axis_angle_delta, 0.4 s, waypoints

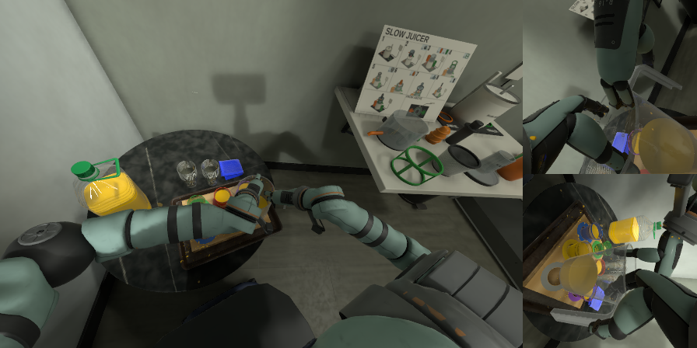R 404 -288 659, 39 -38 -84, 54 83 -13, 45, tips 14 11 105, 19 67 106, 4 70 106. L 447 -212 656, 21 -10 -97, -67 71 -22, 81, tips 13 9 104, 17 -91 103, 3 -93 103. Base. Head -29 39. Camera 244 -43 1171, 42 -37 -83, -45 -88 16

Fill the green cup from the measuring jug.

right position: 2.3 2.2 1.0; rotation: -0.91 0.42 0.02 8.5; gripper: 3.0; thumb: 0.7 3.4 -1.0; index: -0.2 -2.4 -0.5; middle: 0.0 -1.5 -0.4
left position: 2.0 2.9 -0.5; rotation: -0.86 0.51 0.11 8.8; gripper: 8.0; thumb: -0.1 3.0 -1.8; index: 0.1 -0.1 -0.1; middle: -0.7 -2.7 -1.2
base: 0.0 0.0 0.0
head: 0.2 0.0
